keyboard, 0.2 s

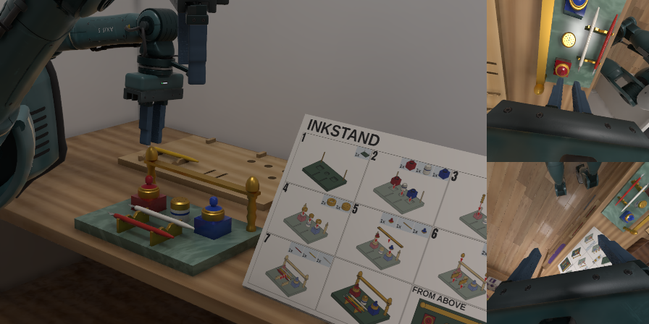R -61 211 1020, 0 100 0, -17 0 98, 110. L -160 443 1455, -6 99 -9, -62 -11 -78, 18. Base. Camera 613, 1 32 95, 100 -3 0

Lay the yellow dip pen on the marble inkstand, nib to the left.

L> d2 f1 w54 i1
